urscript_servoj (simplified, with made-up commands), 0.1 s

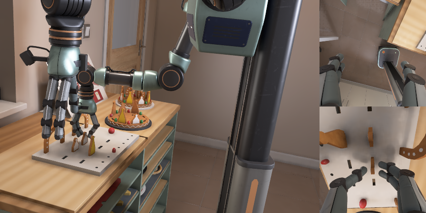R joints 10 -1 80 -1 -91 17, 472 -228 73, -1 0 -100, 96 -28 -1, 25, tips 0 -22 145, 12 21 147, -12 21 147. L joints -33 137 127 -74 37 -47, 387 345 343, 0 0 -100, 0 -100 0, 126, tips 0 75 145, 12 -74 147, -12 -74 147. Torso joints 896. Base. Camera 207 964 573, -2 -96 -29, -100 -1 10
right: servoj([0.1768, -0.0223, 1.4038, -0.0207, -1.5858, 0.2884])
right: rq_move(204)
right: set_thumb([0.000, -0.022, 0.145])
right: set_index([0.012, 0.021, 0.147])
right: set_middle([-0.012, 0.021, 0.147])
left: servoj([-0.5692, 2.3873, 2.2119, -1.2841, 0.6441, -0.8221])
left: rq_move(0)
left: set_thumb([0.000, 0.075, 0.145])
left: set_index([0.012, -0.074, 0.147])
left: set_middle([-0.012, -0.074, 0.147])
set_torso([0.896])
set_base([0.000, 0.000, 0.0000])

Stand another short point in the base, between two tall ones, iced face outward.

right: servoj([0.1794, -0.0217, 1.3537, -0.0202, -1.5364, 0.2893])
right: rq_move(222)
right: set_thumb([0.000, -0.017, 0.145])
right: set_index([0.012, 0.015, 0.147])
right: set_middle([-0.012, 0.016, 0.147])
left: servoj([-0.5688, 2.3864, 2.2122, -1.2850, 0.6447, -0.8217])
set_base([0.000, 0.000, 0.0001])
